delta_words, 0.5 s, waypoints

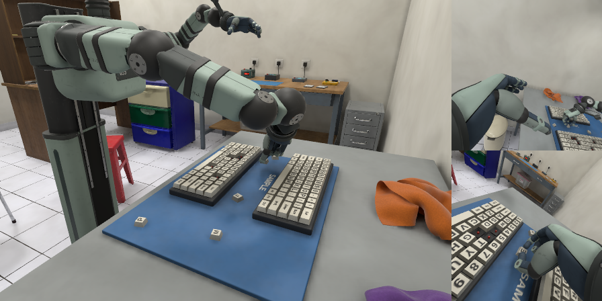R 99 278 625, -29 95 14, 46 0 89, 5, tips 15 25 91, 15 49 93, 5 37 60, -8 34 54. L 62 -32 1012, 1 42 -91, -100 9 3, 81, tips 13 10 103, 18 -89 104, 3 -89 105, -11 -90 102. Base. Camera 311, 0 37 93, 100 0 0

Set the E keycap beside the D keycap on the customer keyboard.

R left 6 up 32 away 4 cw 18 close 1t500501499i500498498m500500500r500500500 L left 1 tipaway 0 B500500500
